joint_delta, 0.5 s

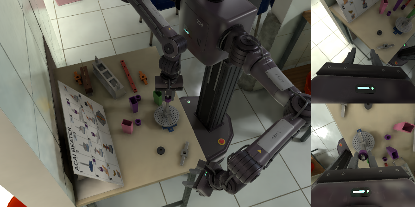R joints 118 -7 -104 103 -65 21 -39, 330 120 180, 1 3 -100, 87 -49 0, 27. L joints 93 90 -93 84 -72 37 -153, 459 462 184, 30 -57 -77, -89 -46 0, 44. Torso joints 723. Base. Camera 775 733 1240, -30 -48 -83, -85 52 0

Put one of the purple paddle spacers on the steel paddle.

R456602475651608263536499 L500499500498500501499500 B500500500
